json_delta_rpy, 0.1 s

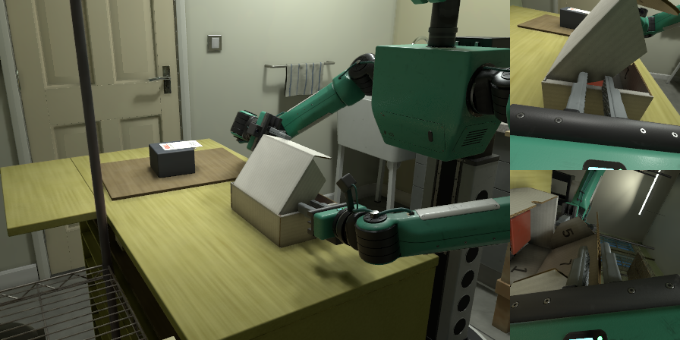R 545 -51 173, 3 100 0, -43 1 90, 17. L 615 156 84, -4 -99 -10, -100 4 -1, 21. Base. Camera 1158 857 463, -48 -82 -32, -86 51 0

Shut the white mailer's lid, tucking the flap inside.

{"right": {"position": {"x": -1.3, "y": -5.4, "z": 4.7}, "rotation": {"roll": 0.1, "pitch": 6.2, "yaw": 0.0}}, "left": {"position": {"x": 0.3, "y": 0.3, "z": -0.2}}}
